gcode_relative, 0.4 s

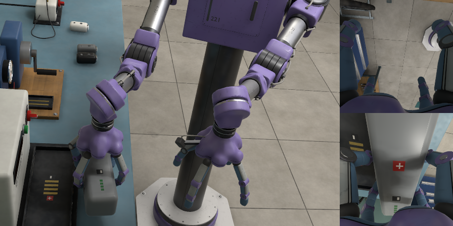R 759 -292 88, 3 -3 -100, 32 95 -2, 105, tips 0 -64 178, 63 10 178, 7 61 178, -60 -9 178. L 755 32 163, 0 0 -100, -40 -92 0, 195, tips 0 110 179, 110 0 179, 0 -110 179, -110 0 179. Camera 1765 -33 1136, -79 -6 -61, -19 97 14

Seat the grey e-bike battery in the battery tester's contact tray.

T1 G91 G1 X24.6 Y-73.6 Z-2.3 A-1.8 B-1.7 C-5.9 S90.5
